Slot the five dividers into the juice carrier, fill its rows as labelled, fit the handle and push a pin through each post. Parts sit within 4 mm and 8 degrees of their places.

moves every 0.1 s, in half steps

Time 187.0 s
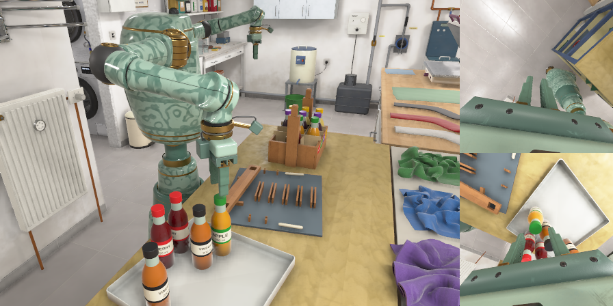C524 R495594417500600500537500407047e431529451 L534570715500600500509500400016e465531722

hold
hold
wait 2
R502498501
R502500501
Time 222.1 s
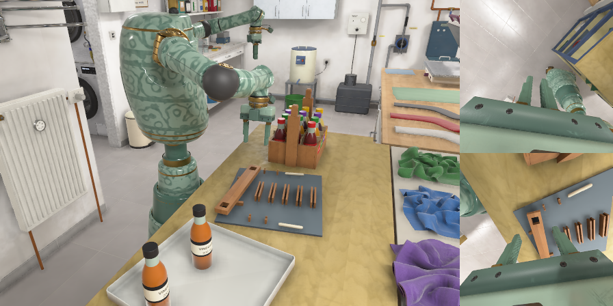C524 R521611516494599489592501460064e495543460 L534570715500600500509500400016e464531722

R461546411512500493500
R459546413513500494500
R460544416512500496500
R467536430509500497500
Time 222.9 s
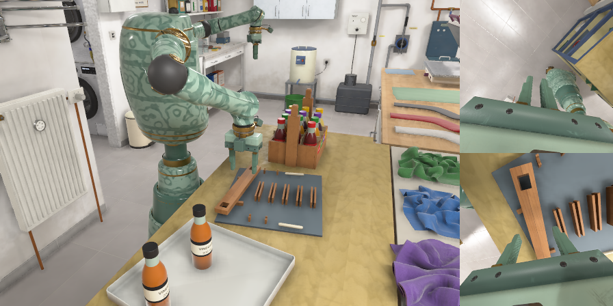C524 R511623493499600501592501460064e465535448 L534570715500600500509500400016e464531722

hold
R500500500
R500502500
R500518500
R500538500
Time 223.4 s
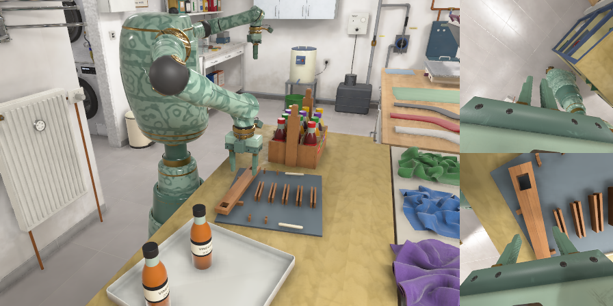C524 R511626493499600501592501460064e466535448 L534570715500600500509500400016e464531722

R500552500
R500556500
R500546500
R500528500
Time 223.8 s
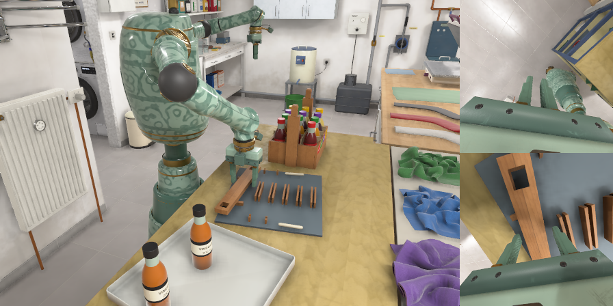C524 R511636493499600501591501460064e470540449 L534570715499600500509500400016e464531722

R500512500
hold
hold
R498498499500500500460
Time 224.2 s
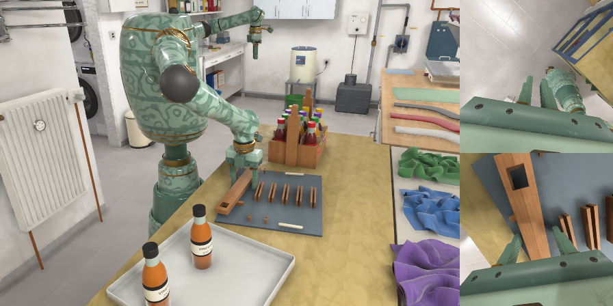C524 R511637493499600501591501460061e471541450 L534570715500600500509500400016e464531722

R498498499500500500460
R500500500500500500460
R500500500500500500490
R500500500500500500490
R500500500500500500490
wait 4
R500476500
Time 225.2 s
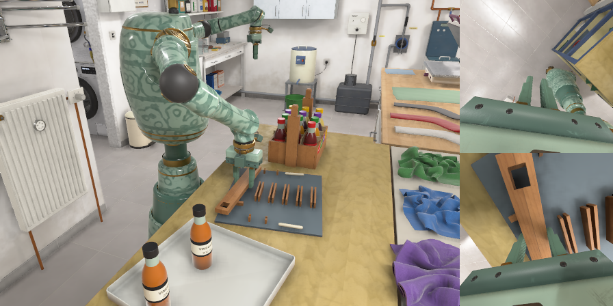C524 R511637493499600501591501460041e471541450 L534570715500600500509500400016e464531722

R499452502
R504422508
R509406518
R519402532
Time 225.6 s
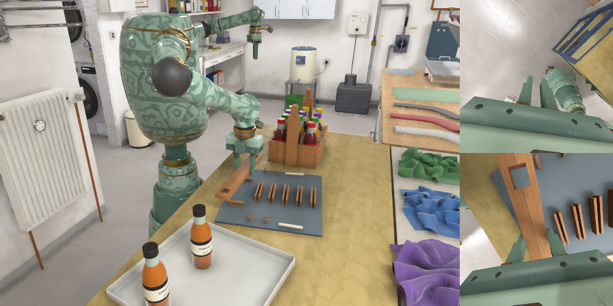C524 R512623495500600501592501460041e467536448 L534570715500600500509500400016e464531722

R528408548500500500500
R539420564
R544432575
R547440582
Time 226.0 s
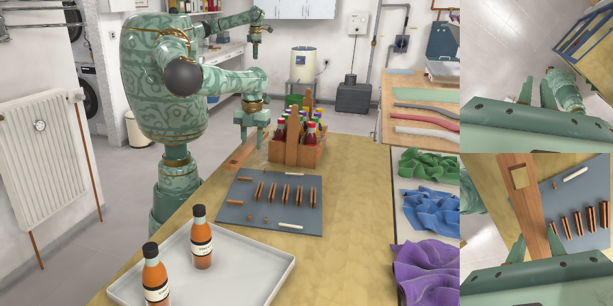C524 R519606507499600500592501460041e476537450 L534570715499600500509500400016e464531722

R548442583
R548442583e595502542
R548442580
R548442580
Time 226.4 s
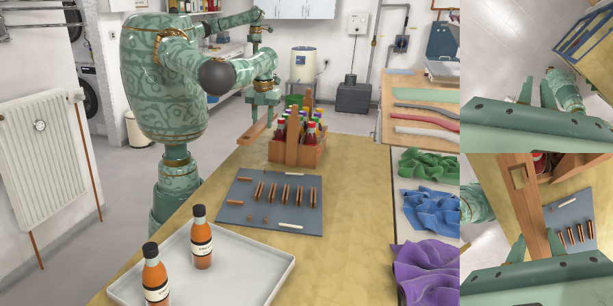C524 R529594524499600500592501460041e495539459 L534570715500600500509500400016e464531722

R547444582
R547444582
R547442582
R549444581
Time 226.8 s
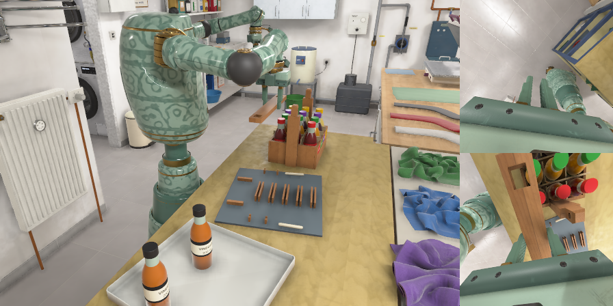C524 R538582541499600500592501460041e513535474 L534570715499600500509500400016e464531722

R555450580
R564460577
R572470572
R581482566
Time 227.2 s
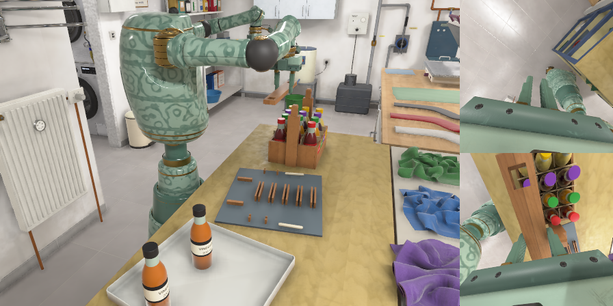C524 R551574557498600500592502460041e524529491 L534570715499600500509500400016e464531722

R587494560
R588504556
R581512552
R555526532
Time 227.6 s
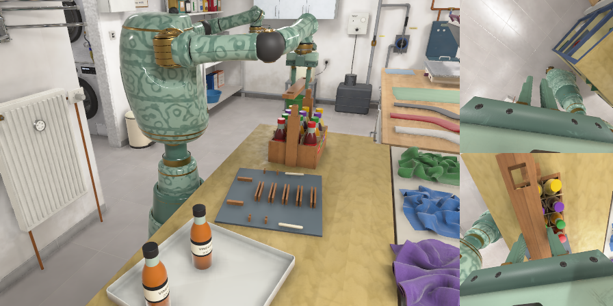C524 R569574569498600501592502460041e530527509 L534570715499600500509500400016e464531722

R527536513
R507528500
hold
hold
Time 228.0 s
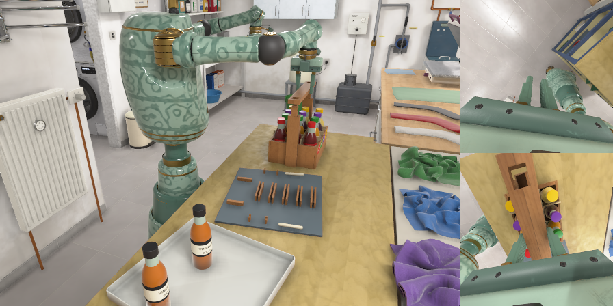C524 R572579571499600501592501460041e531530512 L534570715499600500509500400016e464531722

hold
R498510499
R499522497497500501500
R499530497
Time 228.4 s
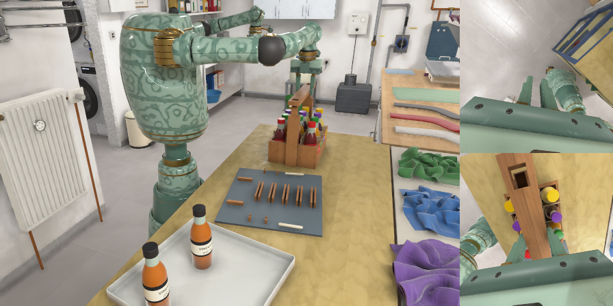C524 R572581571499600500592501460041e531531512 L534570715499600500509500400016e464531722

R498530499
R498536499500500500500
R498538499
R499532497
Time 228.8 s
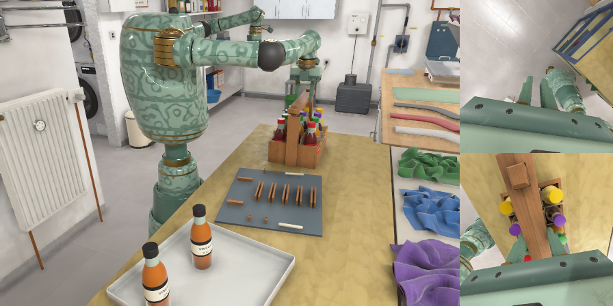C524 R572589571499600500592501461041e531535512 L534570715499600500509500400016e464531722

R498522499
R500510500
hold
hold
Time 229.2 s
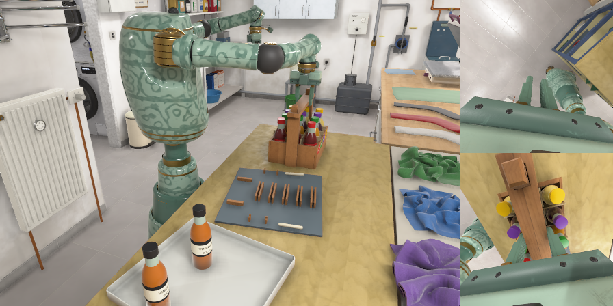C524 R572591571499600500592501461041e531537512 L534570715500600500509500400016e464531722

hold
R500500500
hold
hold
hold
R500498500
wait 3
R498500499500500500522
hold
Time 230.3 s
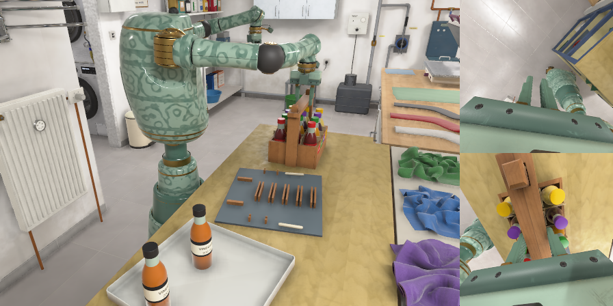C524 R572591571499600500592501461052e531537512 L534570715500600500509500400016e464531722

hold
hold
R500494500
R498476499
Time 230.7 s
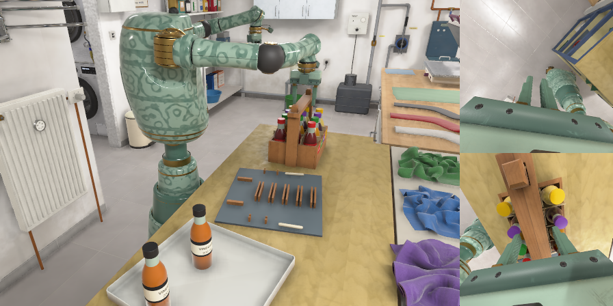C524 R573591571499600500592501461063e531536512 L534570715499600500509500400016e464531722

R498456496500502500500
R492436487500514500500
R482432473500526500500
R468452447500534500500
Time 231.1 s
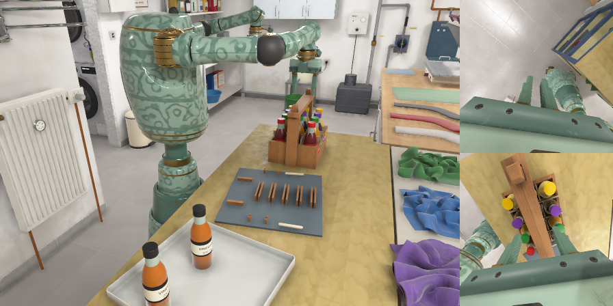C524 R570578568499600500586501450063e531530509 L534570715499600500509500400016e464531722

R456478422500536500500
R447494407500538500500
R443498402502538501461
R442500403501538503500
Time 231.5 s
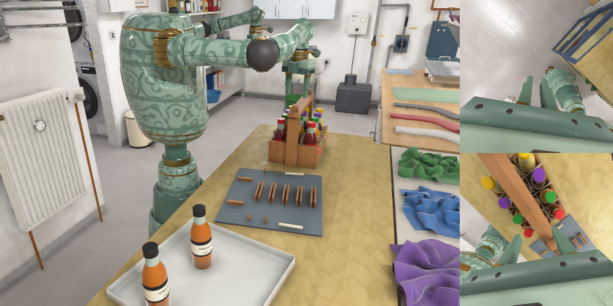C524 R559577549500600501570501428046e524530489 L534570715499600500509500400016e464531722

R442502403499538502500
R442500403499538502500e435516413
R443500402499538502500
R446504401499538502500
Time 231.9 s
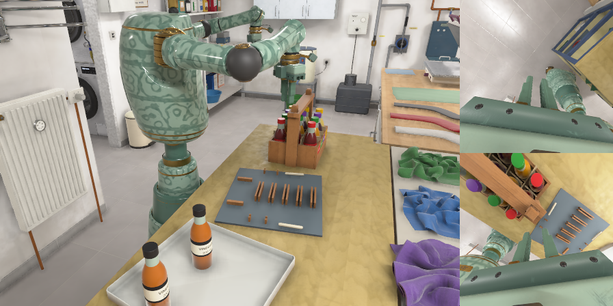C524 R548577529499600501548501412024e510533471 L534570715500600500509500400016e464530722

R454510410499536502500
R481526435500536500500
R509546461500538500500
R524568478499538502500
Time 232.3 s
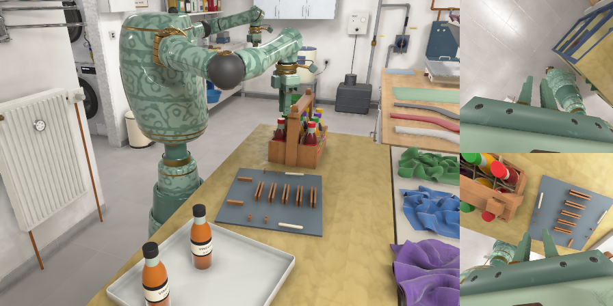C524 R546584517499600501523501403024e499536462 L534570715500600500509500400016e464530722

R527580484499538502500
R524592489500536500500
R517602492501536498500
R511608495499534497500
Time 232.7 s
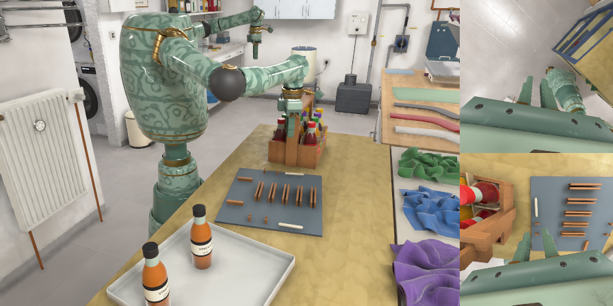C524 R550603515499600501496501400024e499544463 L534570715500600500509500400016e464530722

R507608497498530499500
R503608499498522499500
R500602500501514498500
R499582502501506498500
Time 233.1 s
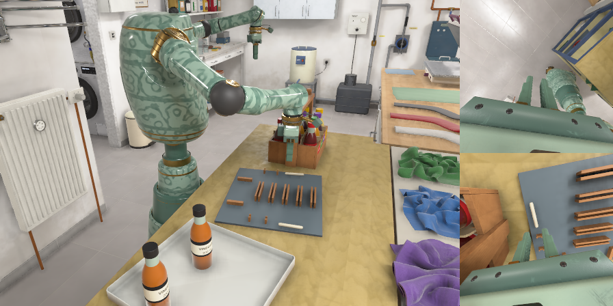C524 R551625514499600501482501402024e499555466 L534570715500600500509500400016e464530722

R500554500
R500526500
hold
hold
hold
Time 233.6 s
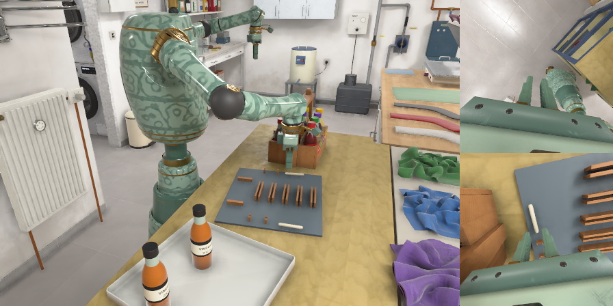C524 R551630514499600501482501402024e499558467 L534570715500600500509500400016e464530722

hold
R498514499
R498528499
R497536501
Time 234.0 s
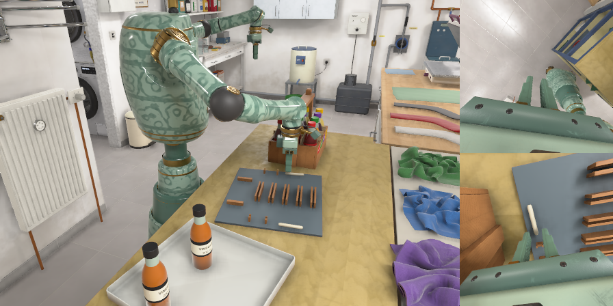C524 R551634514499600501482501402024e499559468 L534570715500600500509500400016e464530722

R498534499
R498526499
R498514499
hold
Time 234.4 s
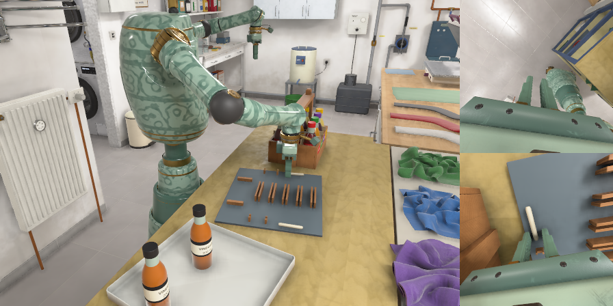C524 R551639514499600501481501402024e499562469 L534570715499600500509500400016e464530722

hold
R500500500
R500500500500502500476
hold
hold
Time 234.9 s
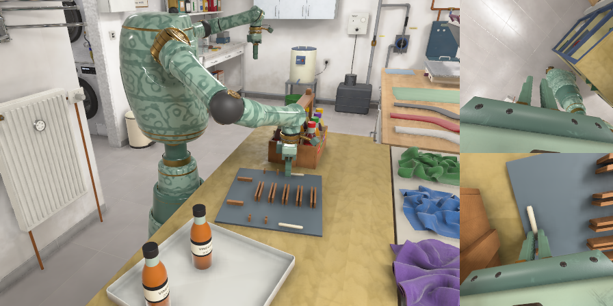C524 R551639514499600501481501402008e499562469 L534570715500600500509500400016e464530722

hold
hold
hold
R500476500
R500448500
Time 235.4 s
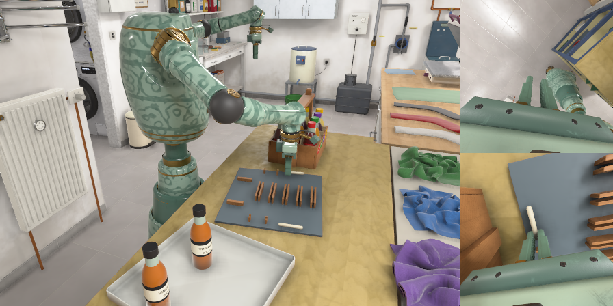C524 R551636514499600501481501402008e499561469 L534570715499600500509500400016e464530722

R500416500
R500398500
R500386500
R498386503500502500500
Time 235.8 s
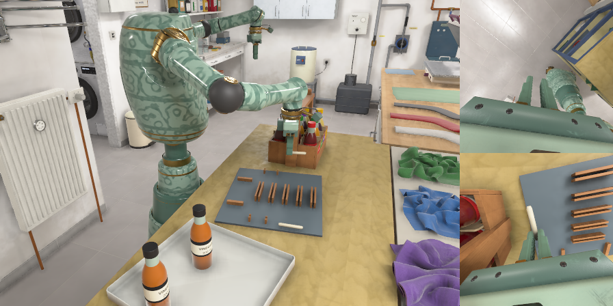C524 R551615514500600501481501402008e499552465 L534570715499600500509500400016e464530722

R489388509500508500500
R479392520499512502500
R465400534501514503500
R453410548502514501500
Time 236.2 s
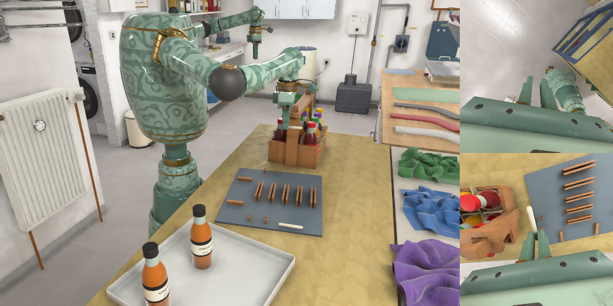C524 R546594519500600501473501404008e500544463 L534570715499600500509500400016e464530722

R440426561500512500500
R440440573499512502500
R467462586501512503500
R501480592502512501500
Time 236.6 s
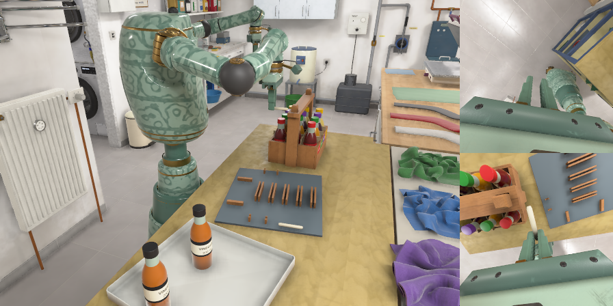C524 R537583535500600500465500406008e506541468 L534570715500600500509500400016e464530722

R518502574502510501500
R515516546500508500500
R507516519
R501506506
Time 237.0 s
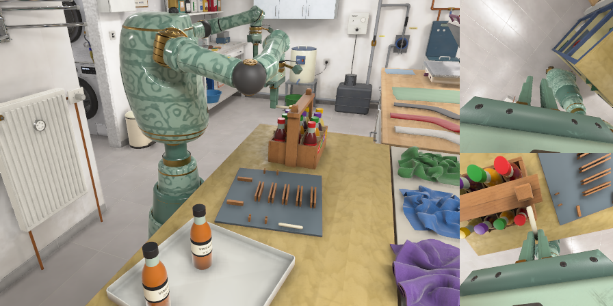C524 R539585543499600500460500408008e514544477 L534570715499600500509500400016e464530722

hold
hold
R500500500
R502502497
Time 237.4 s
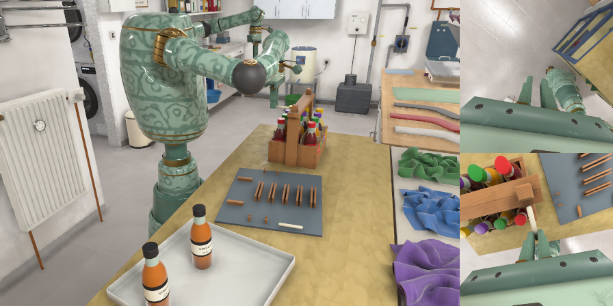C524 R540585544499600500461500408008e514544477 L534570715499600500509500400016e464530722

R506502494
R509504494
R509504494
R509504494
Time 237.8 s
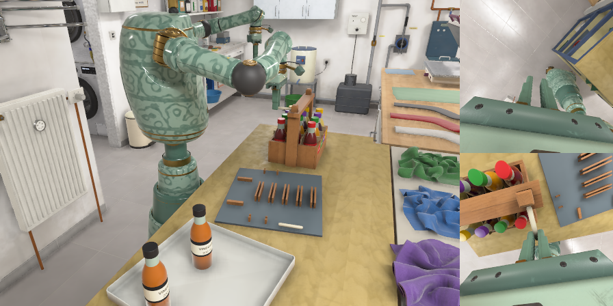C524 R542586542499600500461500408008e514544477 L534570715499600500509500400016e464530722

R509502494
R511500495
R511498495
R512500493
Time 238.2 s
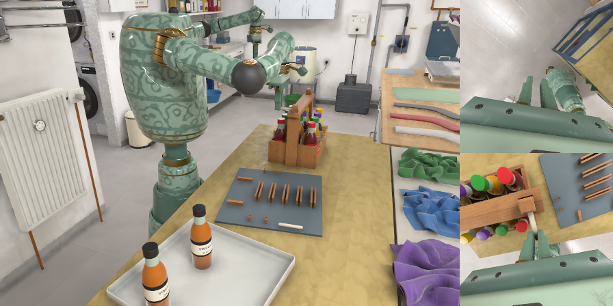C524 R544586541499600501461500408008e514544476 L534570715500600500509500400016e464530722

R511500495
R511500495
R511498495
R511498495
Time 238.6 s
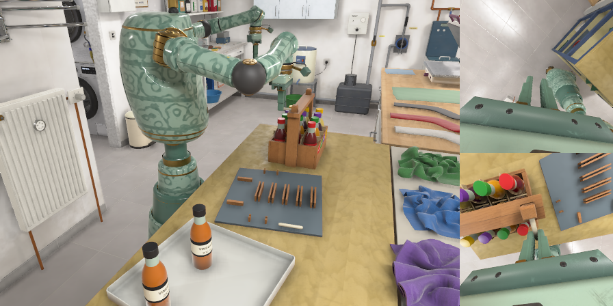C524 R546586541499600501461500408008e514543476 L534570715500600500509500400016e464530722

R511500495
R511500495
R509500494
R509500494
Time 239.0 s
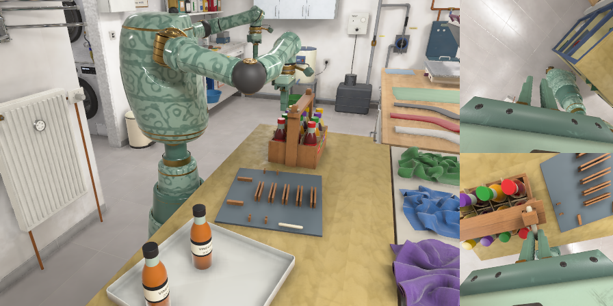C524 R548586539499600501461500408008e514543477 L534570715500600500509500400016e464530722

R511500495
R511500495
R511500495
R511500495
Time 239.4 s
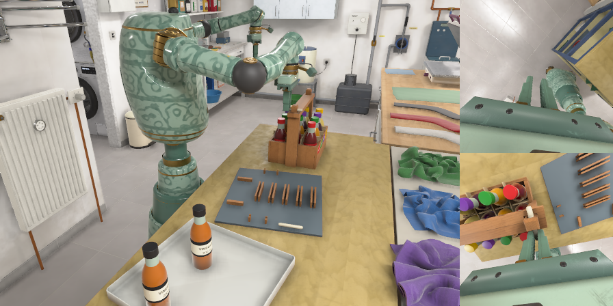C524 R551586539499600501460500408008e514543477 L534570715500600500509500400016e464530722

R511500495
hold
hold
hold
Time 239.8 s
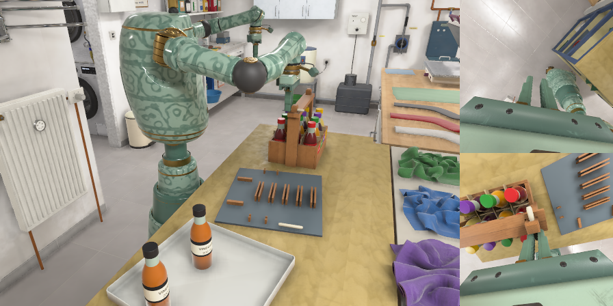C524 R552586538499600501460500408008e514542477 L534570715500600500509500400016e464530722

R500500500500500500516
hold
hold
hold
R498490499
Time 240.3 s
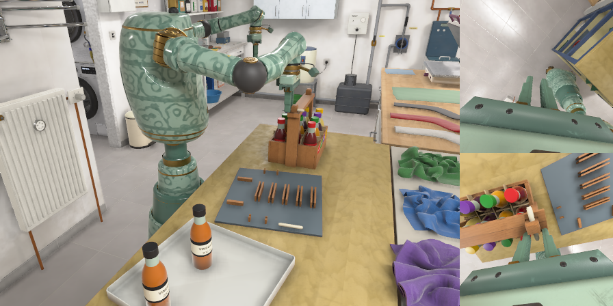C524 R552586538499600501460500408024e514542477 L534570715499600500509500400016e464530722

R498468499
R490450493
R467446478500498500500
R446460455500496500500
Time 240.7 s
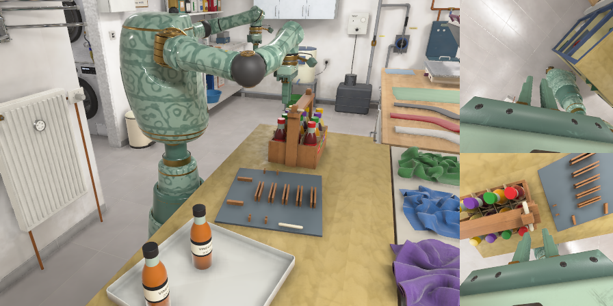C524 R548577535500600501461500408024e513538475 L535570715499600500509500400016e464530722

R443494431500496500500
R452526413502496501500
R472548405501496503500
R487556405499496502500
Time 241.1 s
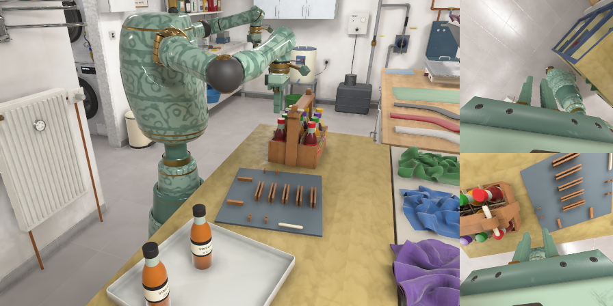C524 R540583517499600501464501407024e498538461 L534570715500600500509500400016e464530722

R494558405
R492558403498496499500
R493558402
R493558402500496500500
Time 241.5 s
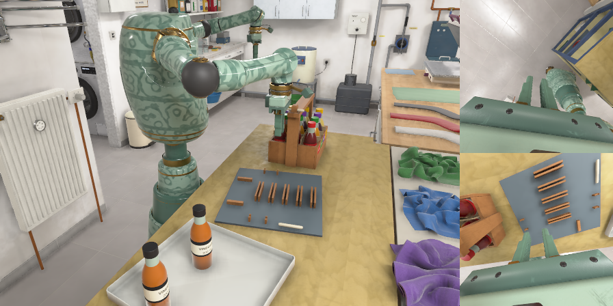C524 R539594500500600501466501406024e483538453 L534570715500600500509500400016e464530722

R494558405
R494558405498496499500
R494556405
R494556405500498500500
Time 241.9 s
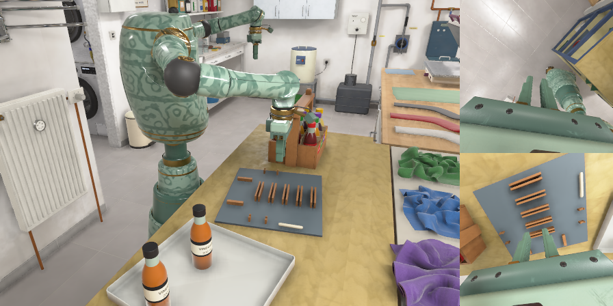C524 R538606480500600501468501405024e474537450 L534570715500600500509500400016e464530722

R494558405500496500500
R492558403
R493556406498496499500
R494556405
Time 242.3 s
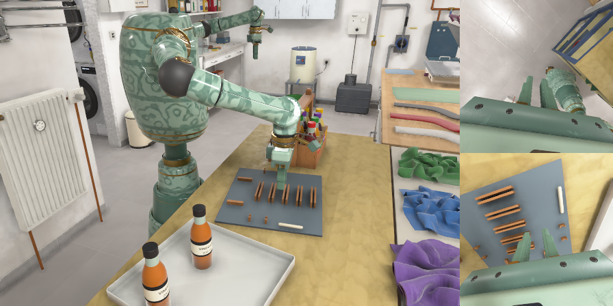C524 R537620458500600501471501404024e470537449 L534570715500600500509500400016e464530722

R494556407500496500500
R494552415
R496540435498498499500
R496524459
